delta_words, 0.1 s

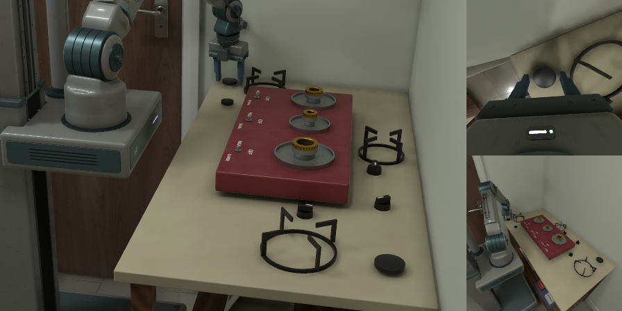R 15 788 2229, 6 99 12, 91 0 -41, 63. Base. Camera 1627, 1 42 91, 100 -3 0

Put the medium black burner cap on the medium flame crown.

R right 0 ccw 1 close 40 B500500500
